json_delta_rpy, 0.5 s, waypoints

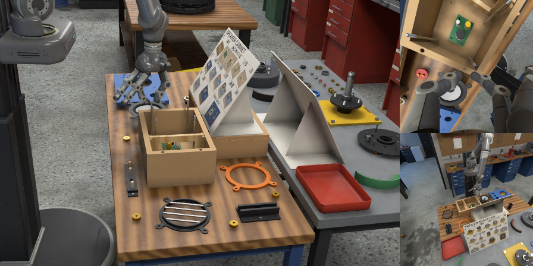R 449 -24 974, -1 -10 -99, -85 -52 7, 17, tips 0 -21 175, 30 125 157, 0 19 178, -30 124 157. Base. Camera 503 -1639 1694, 7 88 -47, 100 -5 5

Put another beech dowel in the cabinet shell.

{"arm": {"position": {"x": -4.8, "y": -29.9, "z": 30.2}, "rotation": {"roll": 0.5, "pitch": 0.0, "yaw": 4.1}, "grip": 0.14, "thumb": {"thumb_x": 0.0, "thumb_y": -3.0, "thumb_z": 0.0}, "index": {"index_x": 0.0, "index_y": 0.4, "index_z": -0.2}, "middle": {"middle_x": 0.0, "middle_y": 1.2, "middle_z": 0.1}, "ring": {"ring_x": 0.0, "ring_y": -0.5, "ring_z": 0.5}}}
